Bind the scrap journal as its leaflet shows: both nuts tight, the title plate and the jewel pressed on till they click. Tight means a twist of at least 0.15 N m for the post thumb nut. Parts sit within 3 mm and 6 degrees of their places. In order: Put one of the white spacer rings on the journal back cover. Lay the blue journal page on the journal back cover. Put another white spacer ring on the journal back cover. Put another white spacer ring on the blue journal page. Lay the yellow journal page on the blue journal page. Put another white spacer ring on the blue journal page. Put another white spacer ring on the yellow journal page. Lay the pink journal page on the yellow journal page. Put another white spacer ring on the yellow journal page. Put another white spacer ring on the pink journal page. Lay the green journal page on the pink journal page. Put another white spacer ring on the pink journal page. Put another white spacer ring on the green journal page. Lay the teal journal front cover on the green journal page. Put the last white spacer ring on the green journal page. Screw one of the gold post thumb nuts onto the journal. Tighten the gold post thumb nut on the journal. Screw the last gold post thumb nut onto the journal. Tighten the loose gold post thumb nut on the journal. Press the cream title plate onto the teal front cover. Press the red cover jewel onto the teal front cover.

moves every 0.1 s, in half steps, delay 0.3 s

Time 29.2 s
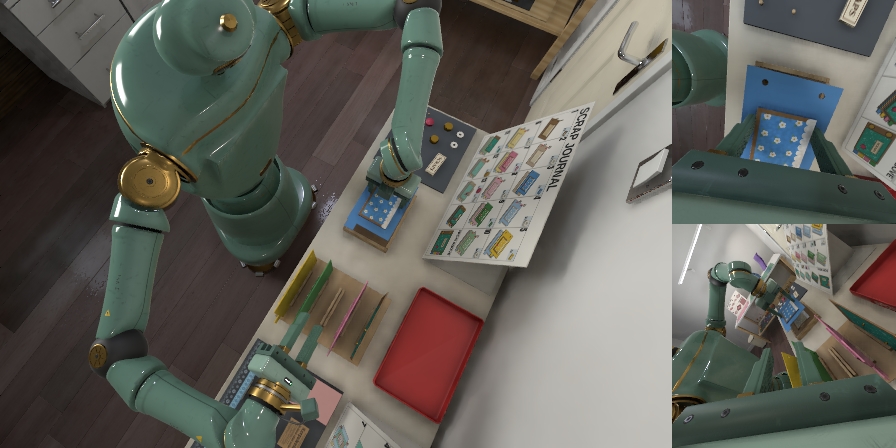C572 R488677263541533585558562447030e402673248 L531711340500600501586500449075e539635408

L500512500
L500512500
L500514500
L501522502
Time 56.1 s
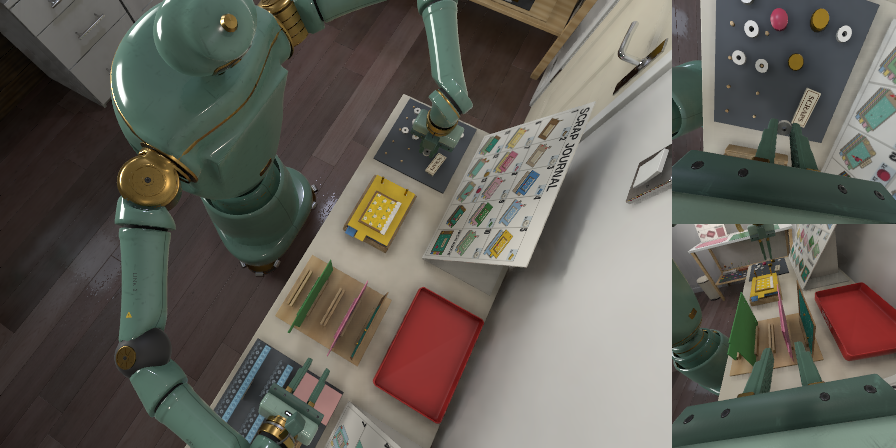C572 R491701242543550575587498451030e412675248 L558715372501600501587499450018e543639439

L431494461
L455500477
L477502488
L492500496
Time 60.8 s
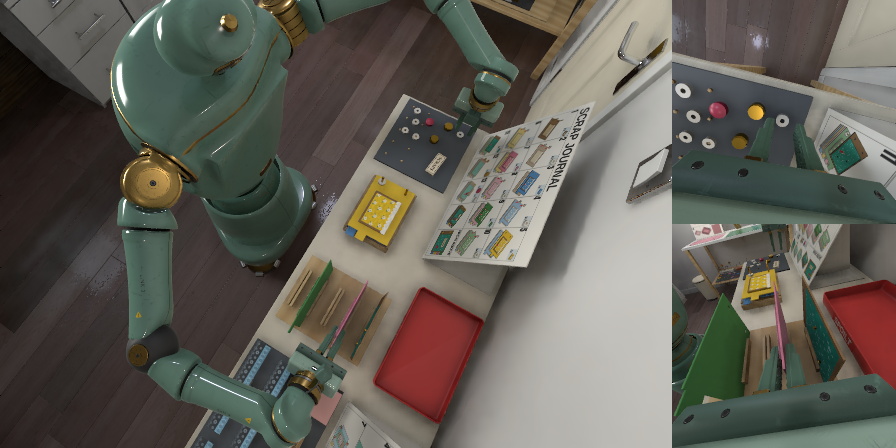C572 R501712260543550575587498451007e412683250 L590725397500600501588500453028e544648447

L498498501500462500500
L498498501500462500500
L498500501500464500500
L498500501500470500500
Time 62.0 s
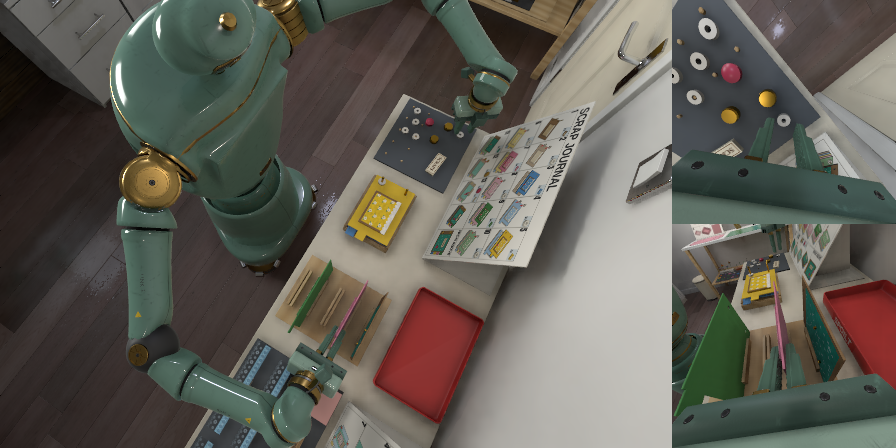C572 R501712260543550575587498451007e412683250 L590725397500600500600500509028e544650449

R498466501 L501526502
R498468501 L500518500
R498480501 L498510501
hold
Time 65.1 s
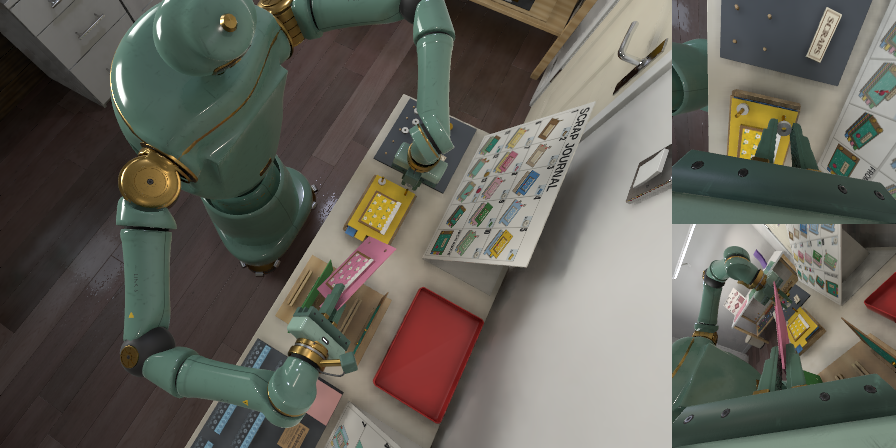C572 R503681280540534585561560448007e412679249 L546711348500600500587500450019e542639418

L497506497
L496514493
L498516494
L499512498
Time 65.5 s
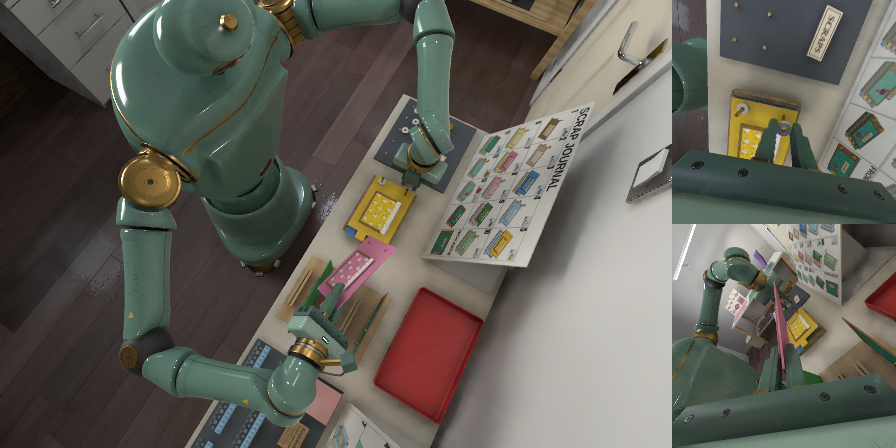C572 R503681280540534585560560448007e412679249 L546711348500600500586500450019e543639418

L499514503
L499518503
L498522501
L500526500
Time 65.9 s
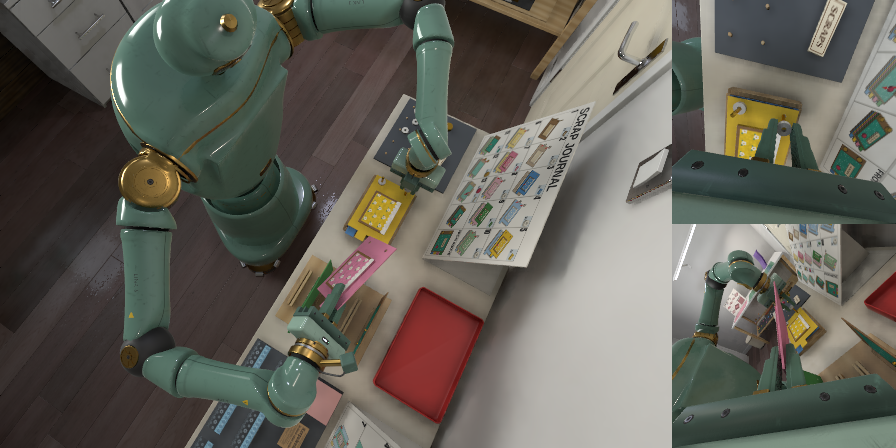C572 R503681279540534585560560448007e412679249 L546714347500600500586500449019e543641416

L500528500
L498524501500498500514
L498514501500498500505
hold
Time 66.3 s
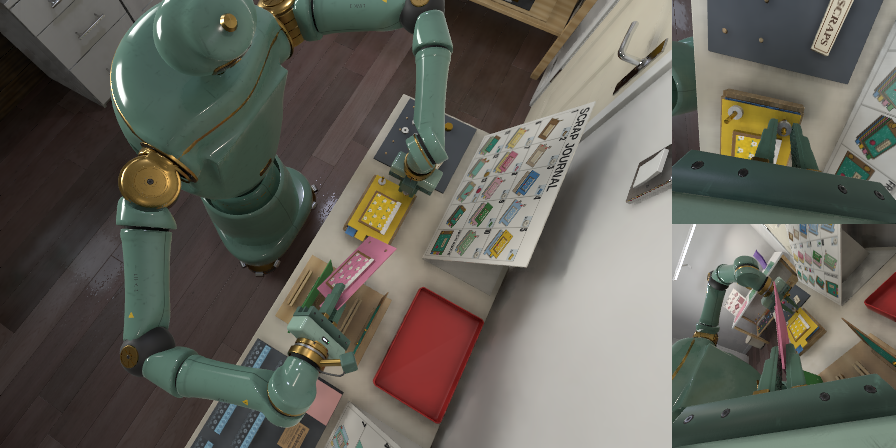C572 R503681280540534585561560448007e412679249 L546719347500600500586500449019e543644416

hold
hold
hold
hold
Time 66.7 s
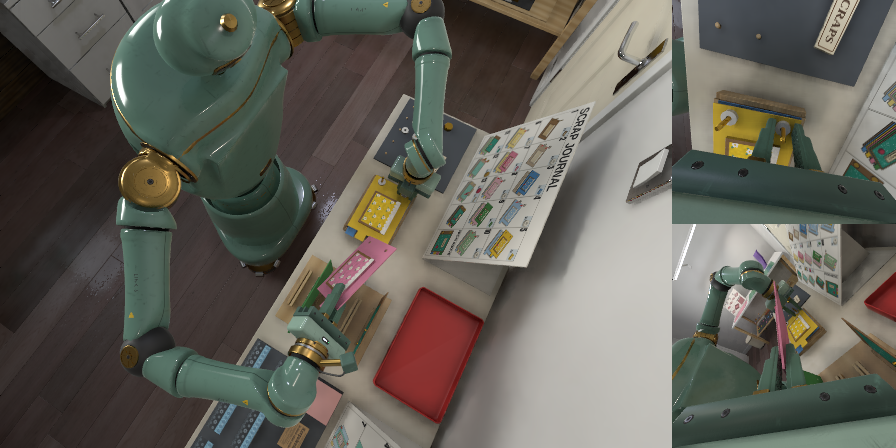C572 R503681280540534585561560448007e412679249 L546723347500600500587500450024e544646415

R500500506504502505500 L499466503
R500500515509504510500 L498430501500502500503
R502502525515508514500e492500501 L496406495499502498500
R501504531519510521500 L492398488497504497515
R503504535523512526500 L479402467491512492500
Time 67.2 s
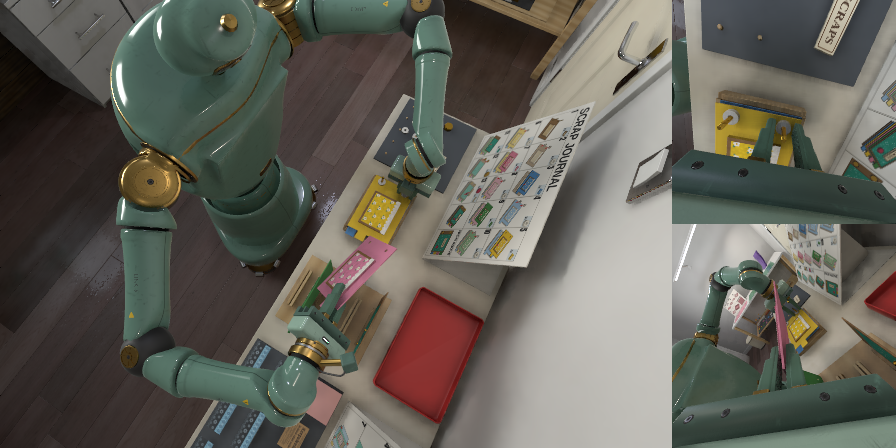C572 R503681280540533585559562448007e412679249 L546720347500600500587500450024e544644416

R505504536525512526500 L467416448488518487518
R505504534524512524500 L457426432486522481500
R502504533522510522500 L452432423483524480517
R501502523516508518500 L448438422481526481500
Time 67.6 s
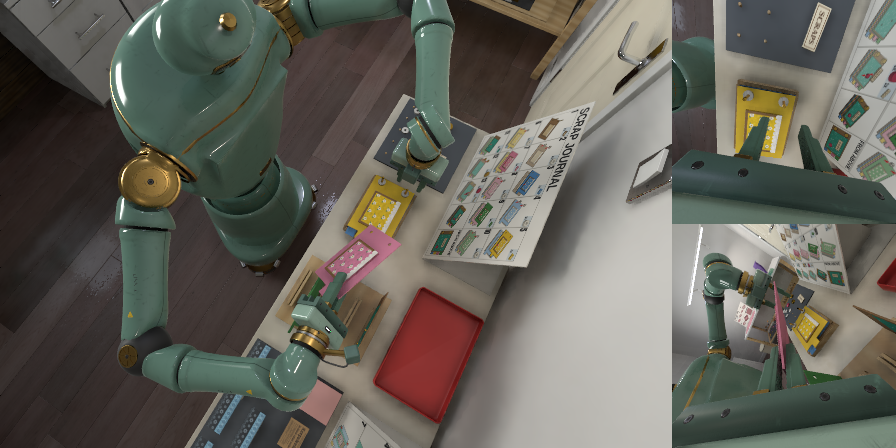C572 R504682286542528586544577454007e410680249 L544699343503600497584496446042e540633416

R500502515512506511500 L444446421481526481508
R501500508 L430466426482524483500
L421484431484522484504
R498498501500500500500 L422496441488518487500
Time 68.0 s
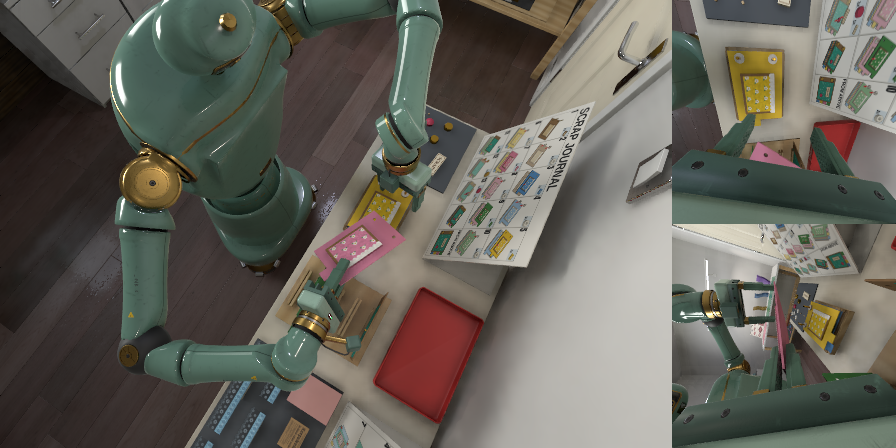C572 R505683293544522587527589464007e409682250 L534683326516597483571477433077e534625407

R498498501 L436502455489514491500
L463502476492508494500
hold
hold
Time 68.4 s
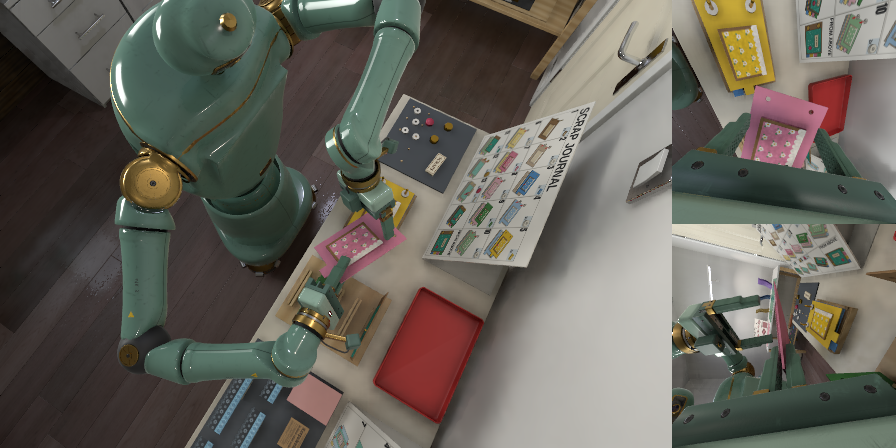C572 R505683294545520587524591466007e408682250 L518679311523592469555461426089e527622396

hold
L505516494500502500500
L511530488500504500500
L511530488
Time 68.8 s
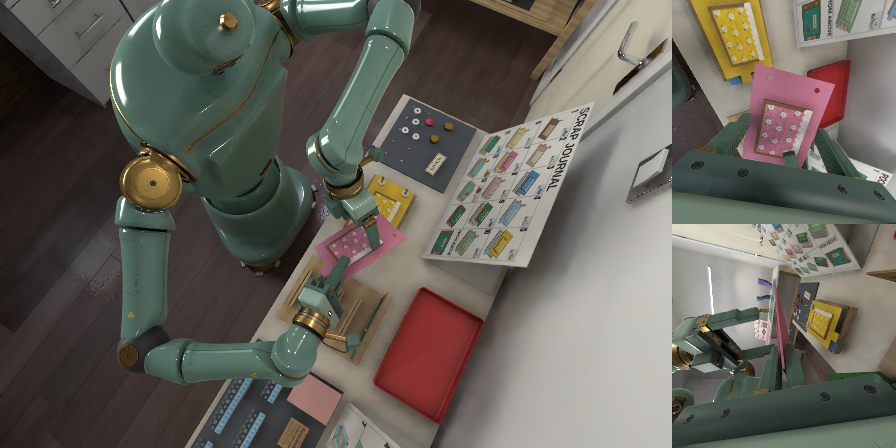C572 R505683294545521587524591466007e408682250 L513679308525590465552457426089e525622394

L506522492
L501512497
hold
hold
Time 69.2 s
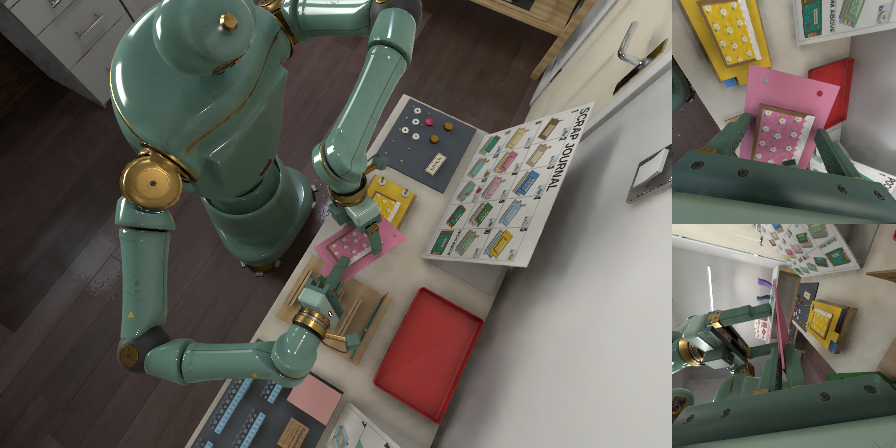C572 R505684294545521587524591466007e408682250 L515684305524591465550457425089e526625392

L501500502499500498477
hold
L498498501500500500500
hold
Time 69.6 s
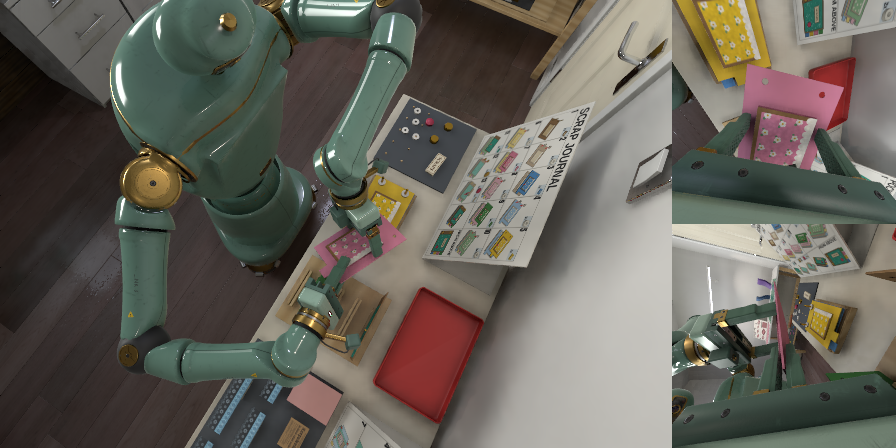C572 R505684294545521587524591466007e408682250 L515686305524590465550457425089e526626391

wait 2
R498498501500500500523
L500500500
hold
R501500502
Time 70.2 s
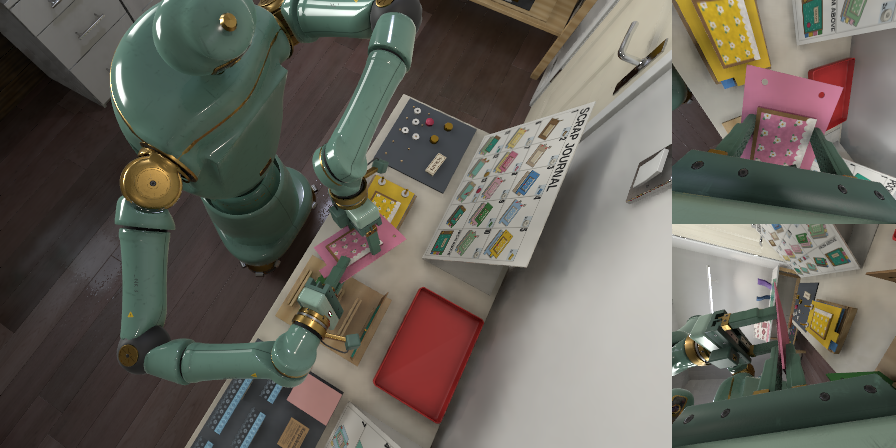C572 R505683294545521587524591466007e408682250 L515686305525590464550457425075e526626391

R496498493 L504500513
R487494479 L517506534
R477488459 L528518554503494503500
R464482434499498498500 L532534568509486510500
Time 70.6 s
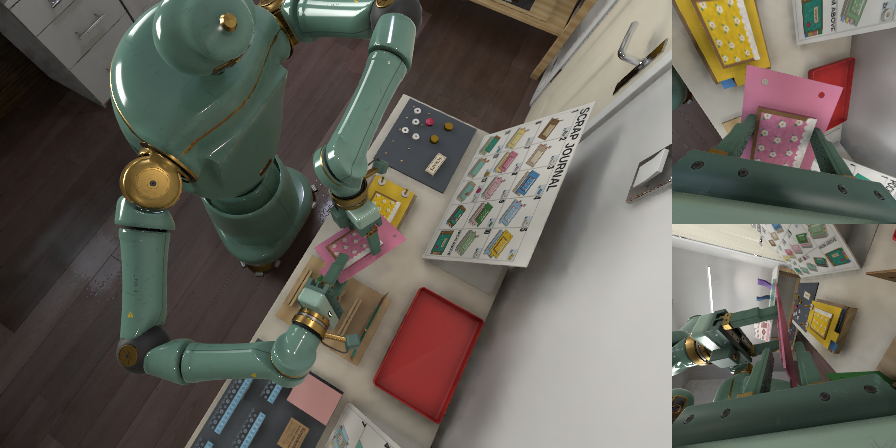C572 R505683294545521587524591466030e408682250 L515686305524590464550457425075e526626391

R457480423493496492500 L529544564516478516500
R462484432482492483500 L523546553521474519500
R468488445476488476500 L520544548521474519500
R473490454475486474500 L516544545521474519500
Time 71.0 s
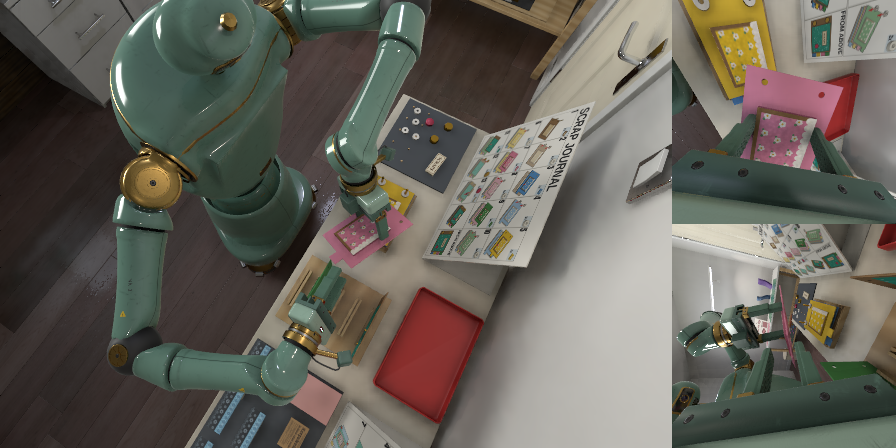C572 R500681284545521587525591466030e404679249 L521690316523592468555460426075e532627400

R477490459475488474500 L517544547519474519500
R478492463475488474500 L522544550518472517500
R482492470479488479500 L525540551516476516500
R487496479487492485500 L524532549511482515500
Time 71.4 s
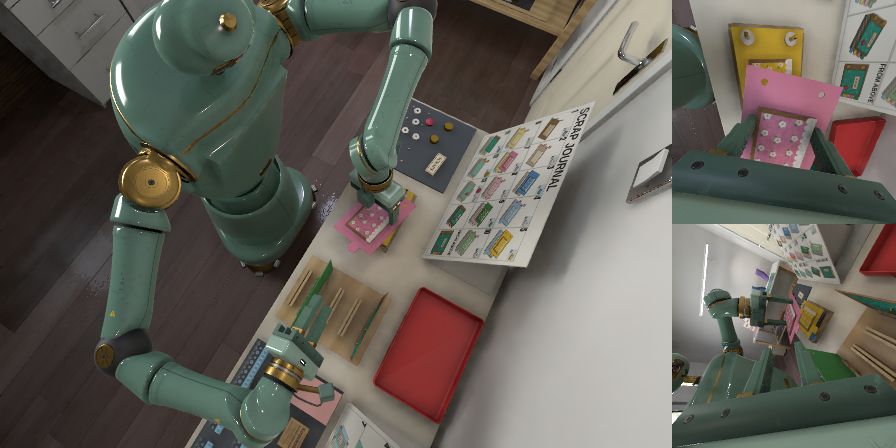C572 R493678271542527587542579455030e402676248 L526701327514598486573481435075e535632403

R494498489493496492500 L518520536507488510500
R497498497 L507508517
R498498501497500499500 L501500502500498500500
hold
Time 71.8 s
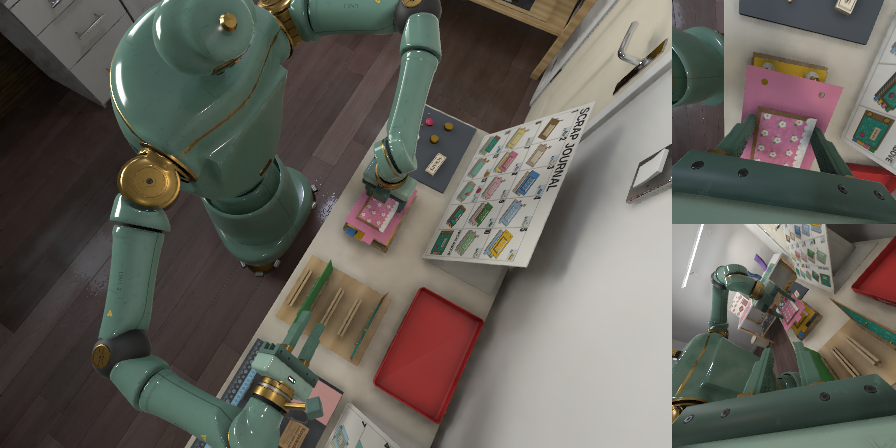C572 R489677264541532586557564449030e403674248 L531710338502600499585498448075e540638408

R498500501500500500500
R500500500
hold
L500500500
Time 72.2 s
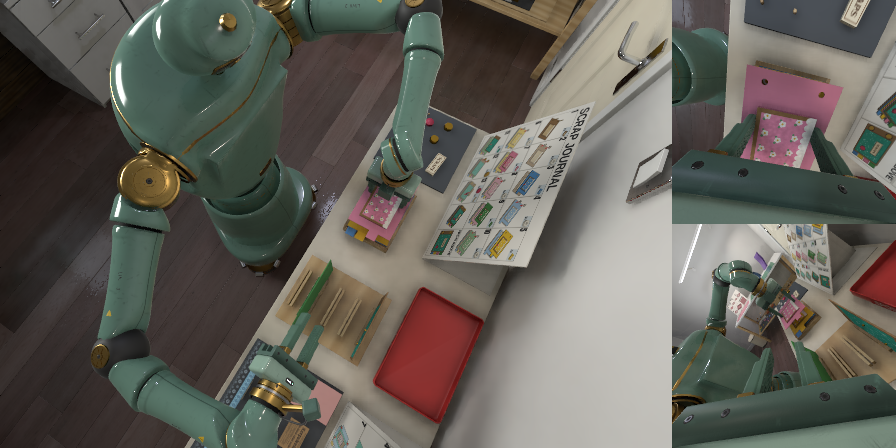C572 R489677263541533585558562448030e402673248 L532711340500600500587500451075e540639409

L500504500502502499500
L500508500
L498510501
L498514501
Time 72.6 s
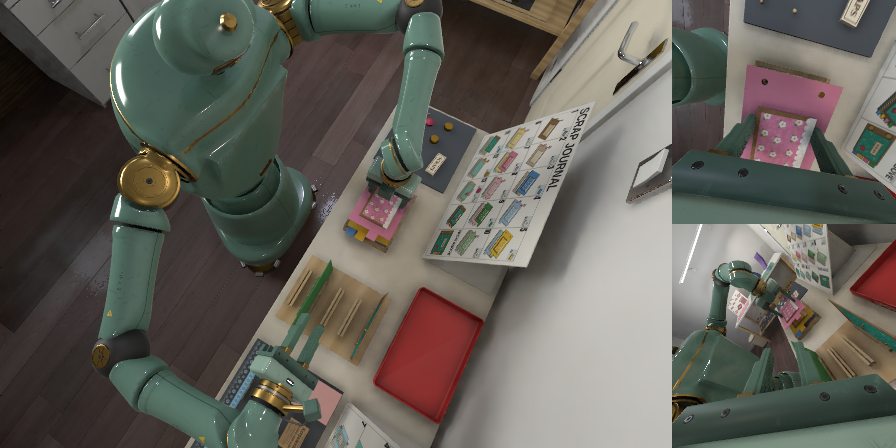C572 R489677263541533585558562448030e403674248 L532711340500600500587500450075e540639409

L498516501
L498522501
L499534503
L501532502500500500514
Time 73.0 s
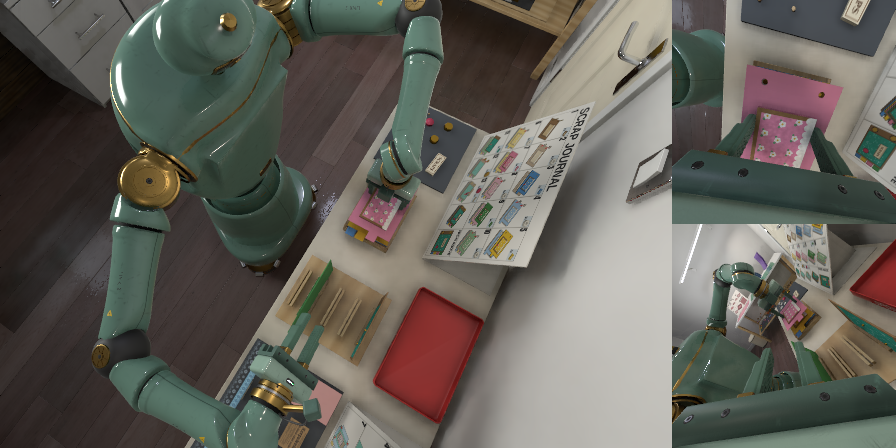C572 R489677263541533585558562448030e403674248 L532714340500600501586500450075e540640408

L500514500500500500508
hold
L498498501
hold
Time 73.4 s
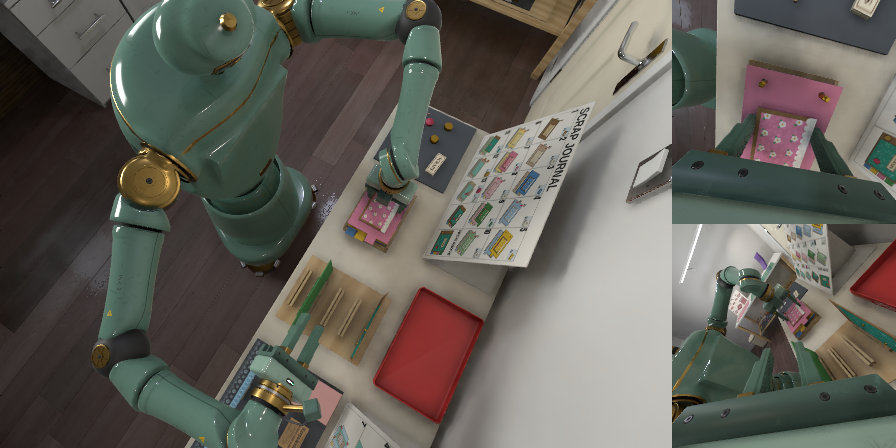C572 R489677263541533585558562448030e403674248 L532720340500600501586501450076e541644407

hold
R490504495494498494500 L499478503
R479512488488494487500 L502458508500498500500
R468518479482490483500 L515454535500490500500
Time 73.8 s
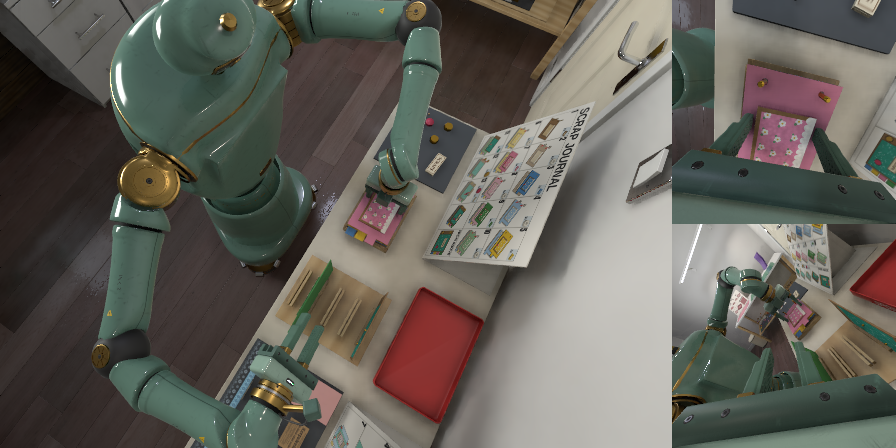C572 R489677263541533585558562448030e403674248 L532721340500600501586501450083e541644407

R464524472478488478500 L531462566500480500460
R462526472475488474500 L540478588500472500460
R462526472475488474500 L545494597500468500462
R462528472475488474500 L546510599500468500500
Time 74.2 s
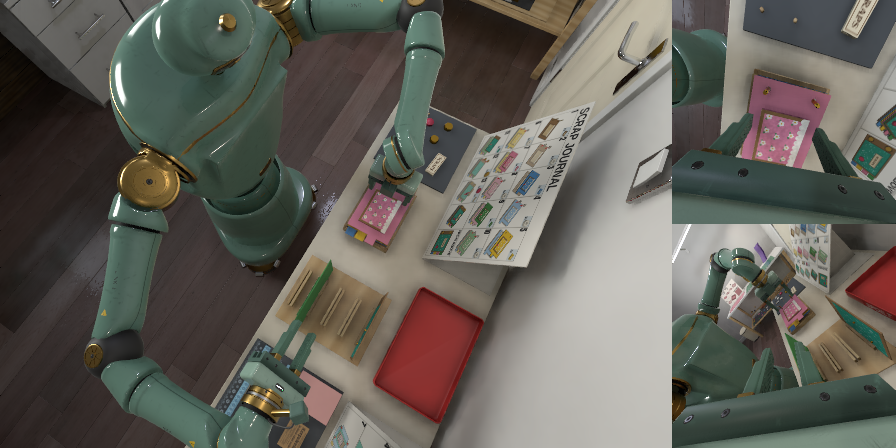C572 R484681259540537584568550446030e400673248 L534713345500600501589500454081e541640411

R462532474475488474500 L545522597500468500500
R466542486475488474500 L546530599500468500500e495514590
R472550498475488474500 L544534599502470499500
R480550510479490479500 L542536594502472499500
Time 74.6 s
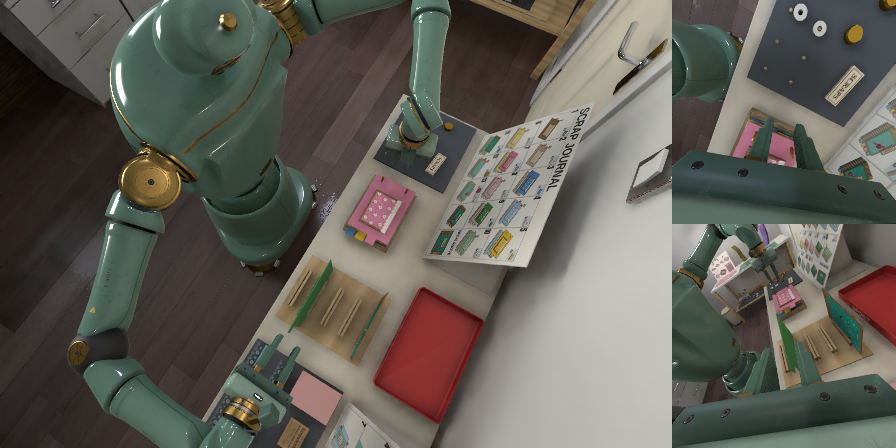C572 R476687253541544580580524445030e394671249 L544713366500600500597500476028e544639433

R488544516485492486500 L540538588502472499500
R493526513 L533534571502478499500
R497506503497500499500 L521524546502486499500
L509512522500492500500
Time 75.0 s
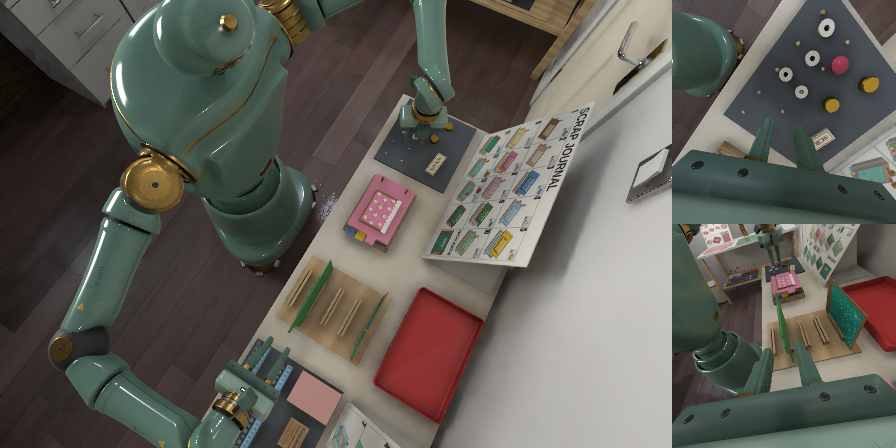C572 R470698253543549576587500450030e386670251 L554721387500600500600500499028e542644452

L502504508
hold
hold
L497514499501500497500
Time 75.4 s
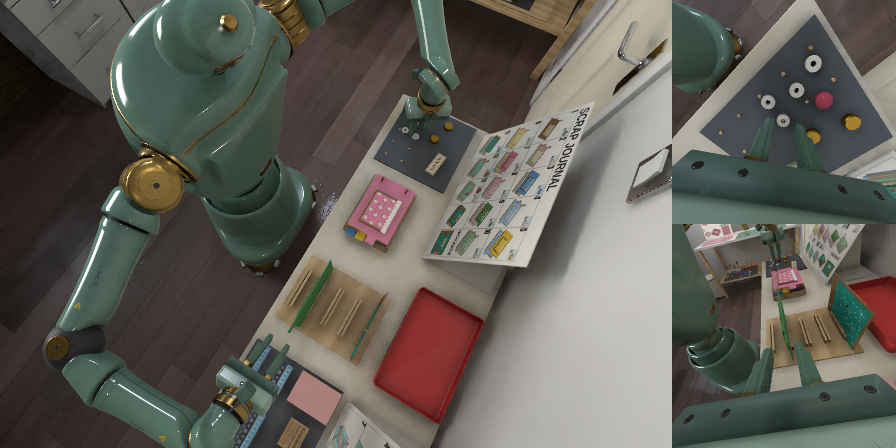C572 R470700254543550575587498451030e384669251 L557725395499600500600501509028e539648461

L497528499
L497526499
L498518501
L500510500
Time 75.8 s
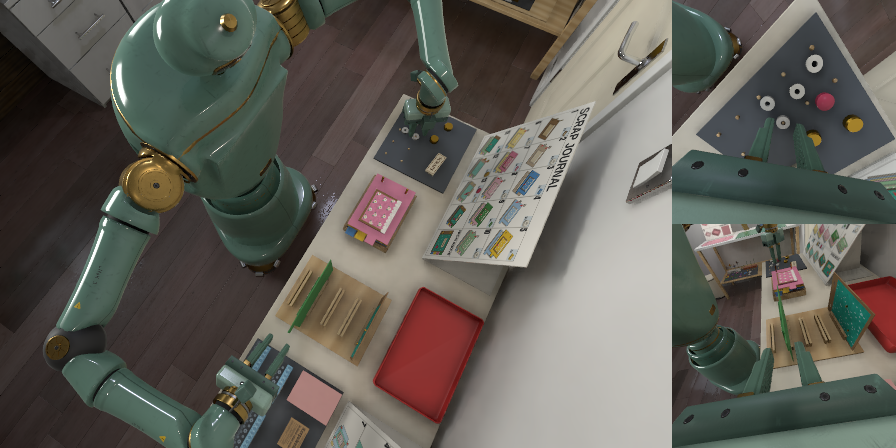C572 R470700254543550575587498451030e384669251 L557728395500600500600500509028e539648461

hold
hold
L498498501500500500484
hold
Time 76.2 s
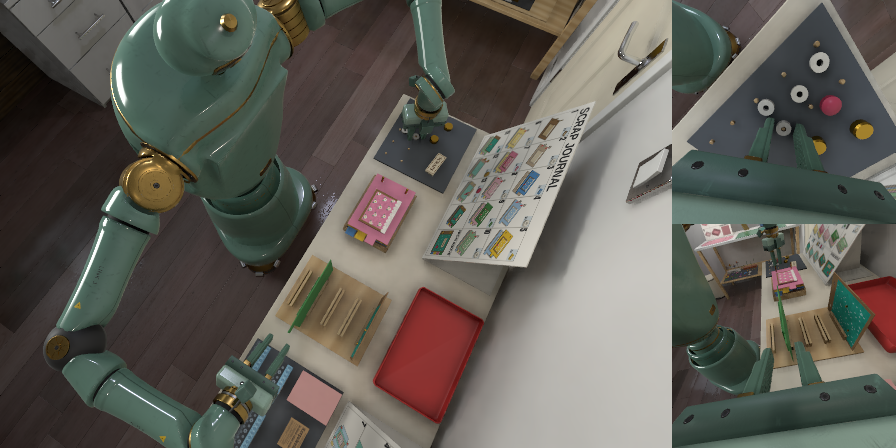C572 R470700254543550575587498451030e384669251 L557731395500600500600499509028e540650460

hold
hold
hold
L501500502500500500493
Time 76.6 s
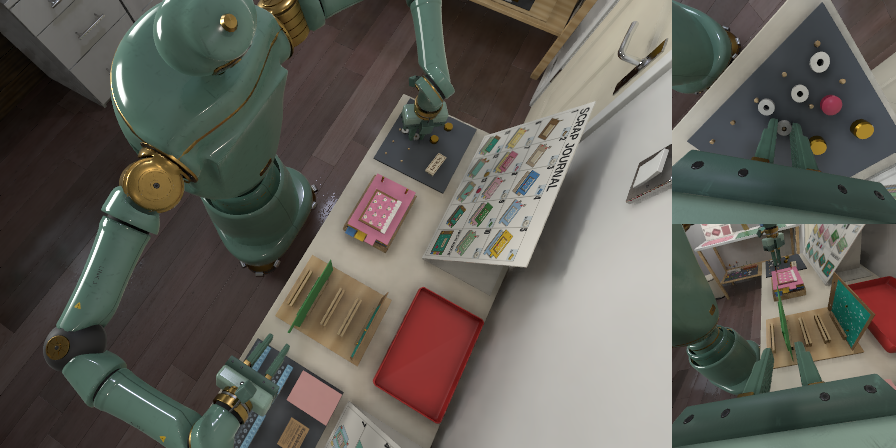C572 R470700254543550575587498451030e384669251 L557731395500600501600500509019e540650460

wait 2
L498480501
L494460495500504500500
L478446471500514500500
L462444445500524500500
L452452429501532502500
R500500500 L446462423501536502500e512466431
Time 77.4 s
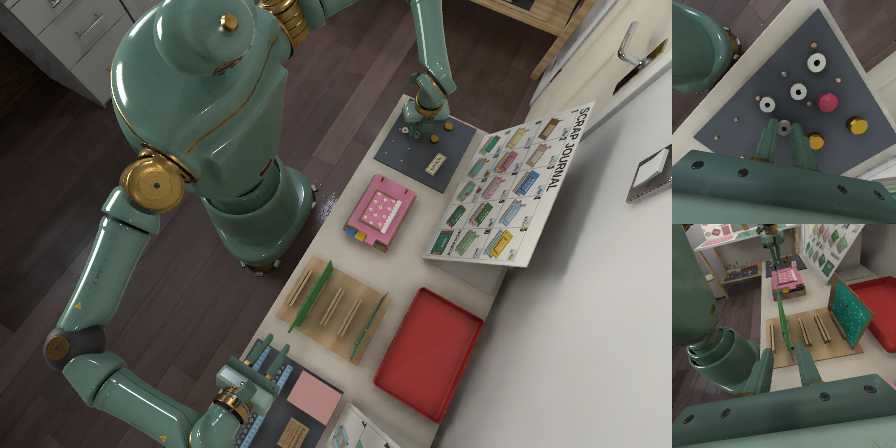C572 R470700254543550575587498451030e384669251 L557727395501600500600499508019e540648461

L443466419500538500500
L443468419498538501500
L444476421499538503500
L447484425499536503500
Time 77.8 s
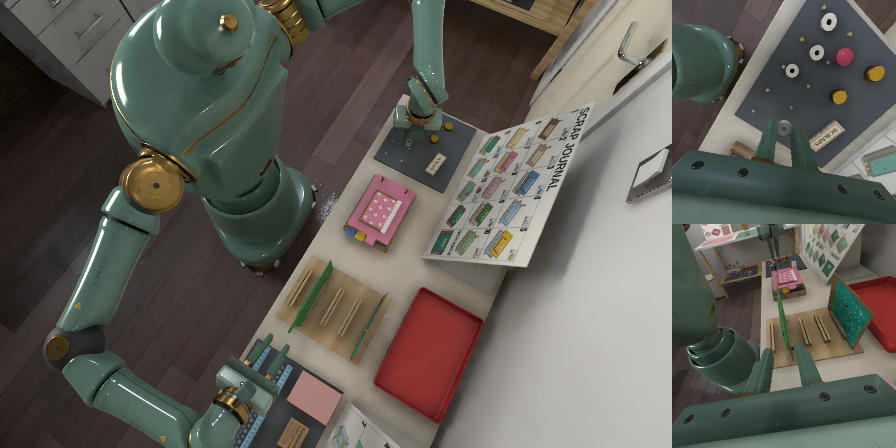C572 R470700254543550575587498451030e384669251 L547716380500600501599500485019e542641448

L458492442498526501500
L473500462498516501500
L486502481498510501500
hold
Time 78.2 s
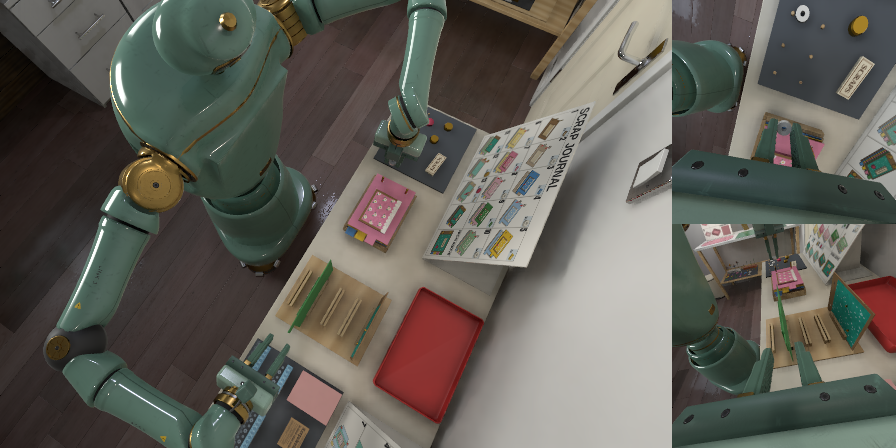C572 R470700254543550575587498451030e384669251 L535711362500600501590500457019e543637431

L498498501500500500500
hold
L500500500
L496506495
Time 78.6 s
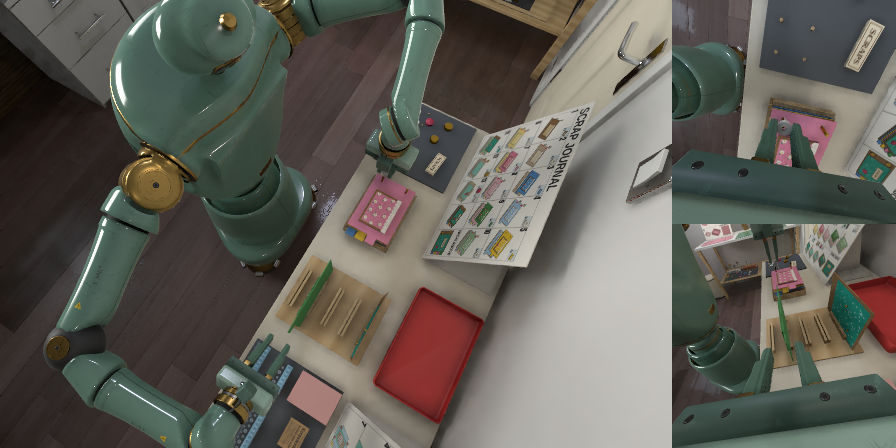C572 R470700254543550575587498451030e384669251 L531711357500600500586500450019e543637425

L493512490500498500500
L495514491
L499512498
L499514503
L499518503
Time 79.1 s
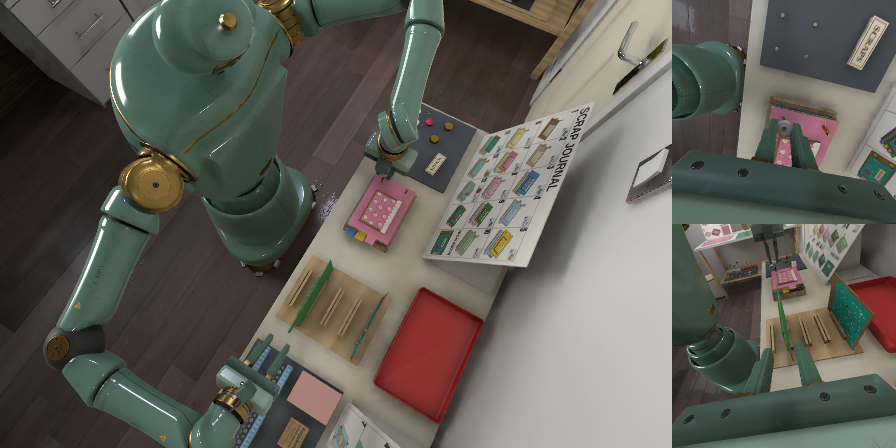C572 R470700254543550575587498451030e384669251 L531713356500600501587500450019e543638423

L500526500
L500532500500500500514
L498522501500500500505
hold
